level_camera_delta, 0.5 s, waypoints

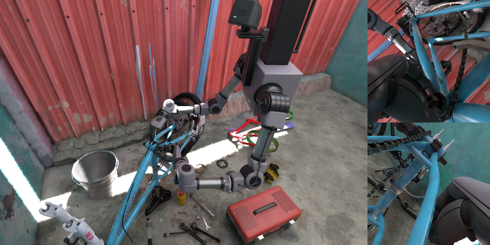R -161 889 924, -26 90 -34, -38 -42 -83, 0, tips 14 39 123, 21 49 125, 5 49 124, -11 41 60, -27 38 55. L -108 791 727, -89 1 45, -44 -23 -87, 20, tips 15 -29 124, 22 -65 125, 5 -64 125, -11 -40 66, -27 -37 60. Base. Camera 1335, 1 64 77, 100 -1 0

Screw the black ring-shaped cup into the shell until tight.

R501501499500500500501t501503499i500502500m500499500r500500500l500500500 L501501501607499447499t500500500i500500500m500500500r500500500l500499500 B500500500
